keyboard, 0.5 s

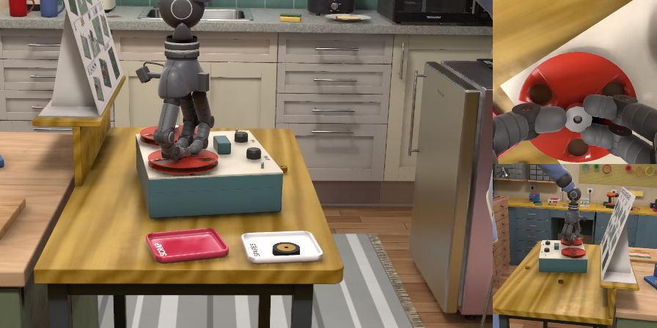R -106 412 1406, 0 100 0, 40 0 92, 14, tips 0 -19 158, 15 17 160, -15 17 160. Base. Camera 512, 1 29 96, 100 -2 0

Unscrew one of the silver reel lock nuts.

> d3 w1 q53 x14
